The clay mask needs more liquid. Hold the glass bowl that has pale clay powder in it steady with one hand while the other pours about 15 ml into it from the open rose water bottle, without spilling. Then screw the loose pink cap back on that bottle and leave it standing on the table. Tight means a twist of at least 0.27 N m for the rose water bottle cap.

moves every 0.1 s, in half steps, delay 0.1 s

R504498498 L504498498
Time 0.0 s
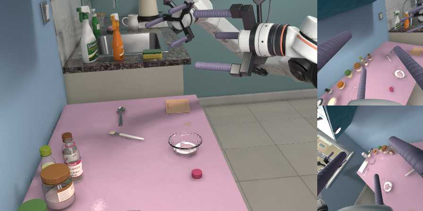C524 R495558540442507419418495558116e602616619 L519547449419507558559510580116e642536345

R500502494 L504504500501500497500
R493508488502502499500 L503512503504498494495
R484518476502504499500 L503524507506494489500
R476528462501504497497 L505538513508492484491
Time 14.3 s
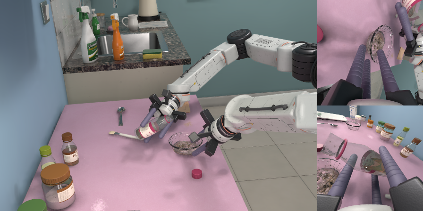C524 R480635496457522412445417506063e578594614 L518645489454571553453429553035e583562372

R494480474491508467500 L516474480499498498500
R493478473491508469500 L514472477498496494500
R492478471491506469500 L513472475494492492505
R489484468491506469500 L506476474492488486500e515458511
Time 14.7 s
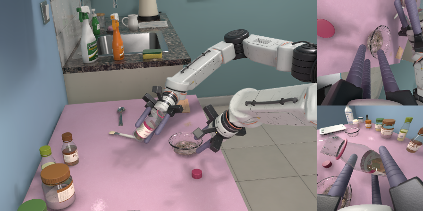C524 R478631490458526413427434515063e575594613 L521640485454573551450432553035e587557370

R486486460492506471500 L499478472488484481508
R483496449494504474500 L495482472487482479500
R478504436495500478500 L496482474486480478503
R472510427498500479500 L495484472486480476500
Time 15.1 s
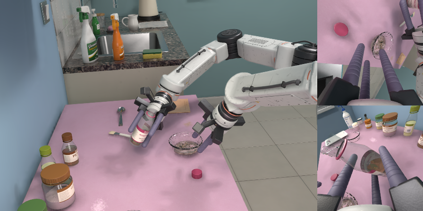C524 R474630480462530412415452520063e566592607 L520636479460583539434444551046e590549373

R474512426499500481500 L496484474486480476500
R479506439498500486500 L496488474486480476500
R486504456499500487500 L496492474484480478500
R492500475 L497502473484480478500
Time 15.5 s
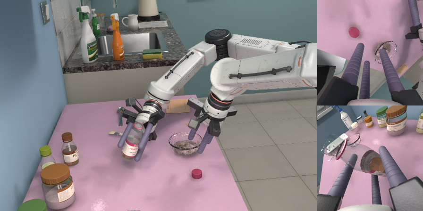C524 R468633465468534412409464520063e552588596 L518633473472593524418464544046e589544379

R498498490 L495508472486480476500
R504498498500500500500 L494512470486480476500
L494516470484480478500
L496514474485480480500
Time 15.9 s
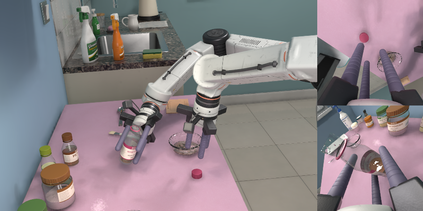C524 R467633463468535412408466520063e549588593 L517636467487599510407484533046e586543386

L497510477488484481500
L499506483492488486500
L502504488494492492500
L501502493
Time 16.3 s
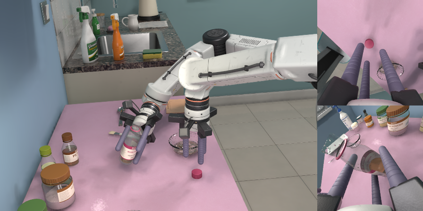C524 R467633463468535412408466520063e549588593 L516638462499600501403499523046e583545393

hold
L503498497500500500500
hold
L502498499
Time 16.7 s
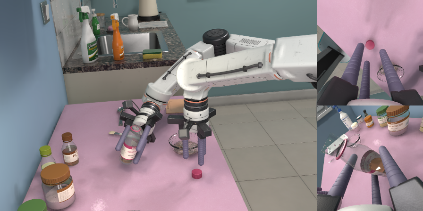C524 R468633463468535412408466520063e549588593 L516638462500600500402500522046e582545394

hold
hold
hold
hold
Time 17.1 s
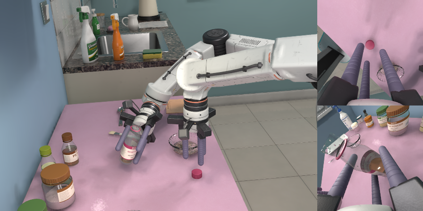C524 R467633463468535412408466520063e549588593 L516638462500600500403500522046e582545394

hold
hold
hold
hold
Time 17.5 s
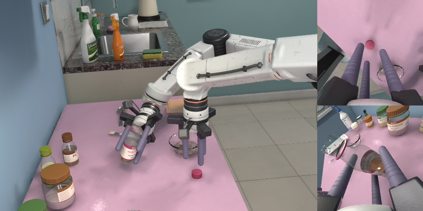C524 R467633463468535412408466520063e549588593 L516638462500600500403500522046e582545394

hold
hold
hold
hold
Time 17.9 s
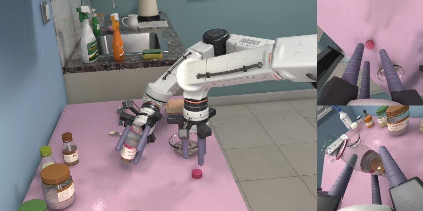C524 R467633463468535412408466520063e549588593 L516638462500600500403500522046e582545394

hold
hold
L504506498
L504514498
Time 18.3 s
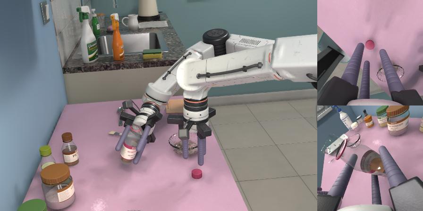C524 R467633463468535412408466520063e549588593 L516639462500600500403500522046e582545394

L501524497
L502532499
L504538498
L504538498498500501496
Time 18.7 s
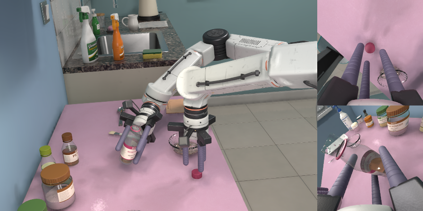C524 R467633463468535412408466520063e549588593 L516645462500600500402500522046e581548394

L501530497
L504520498
L504512498
L502506499
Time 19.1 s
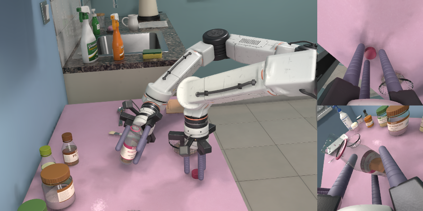C524 R467633463468535412408466520063e549588593 L516652462500600500402500522042e579551395

L502502499
hold
hold
L502496499500500500495
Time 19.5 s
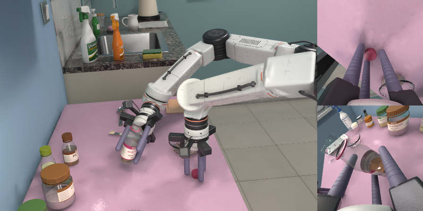C524 R468633463468535412408466520063e549588593 L516652462500600500402500522042e578552395

hold
L502498499
hold
L502498499500500500486
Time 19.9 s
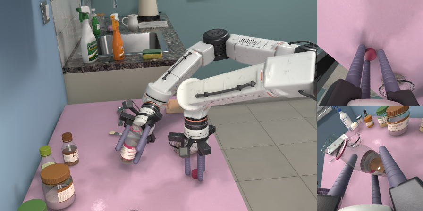C524 R467633463468535412408466520063e549588593 L516652462500600500402500522037e578552395

hold
hold
hold
L504498498501500502492
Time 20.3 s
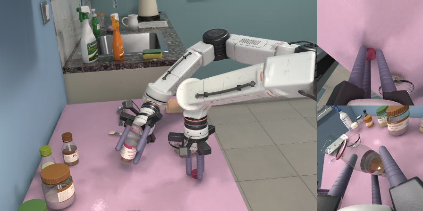C524 R467633463468535412408466520063e549588593 L516652462500600499402500522029e578552395

hold
hold
hold
hold
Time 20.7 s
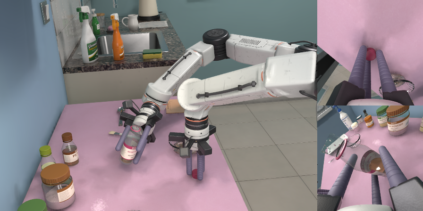C524 R468633463468535412408466520063e549588593 L516652462500600500402500522029e579552394

L500490500500498500500
L498478501501494502500
L494460500502486506500e510480502
L487446501503480507500e513472501
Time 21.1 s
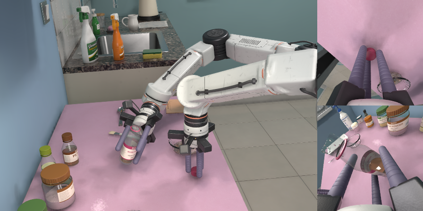C524 R467633463468535412408466520063e549588593 L515649462499600500402499519029e579551394

L476432504505474511500
L464422506505468513500
L451418507507466512500
L443418509509468511500
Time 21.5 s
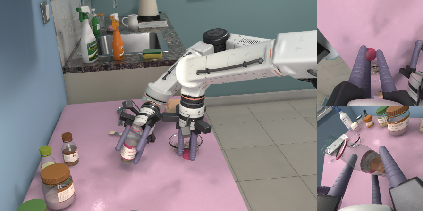C524 R468633463468535412408466520063e549587593 L508634463490599502401490497029e583544395

L439418510510468513500
L437420511510468513500
L436428512510468513500
L435440510510468513500
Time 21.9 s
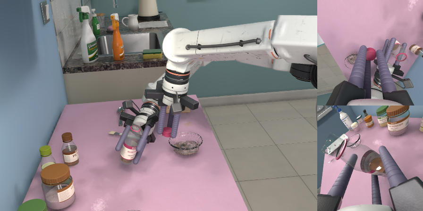C524 R467633463468535412408466520063e549587593 L494616465480598506406482471029e583540400

L435456510512468512500
L439470510512470512500
L451486507511476511500
L466496506508484508500
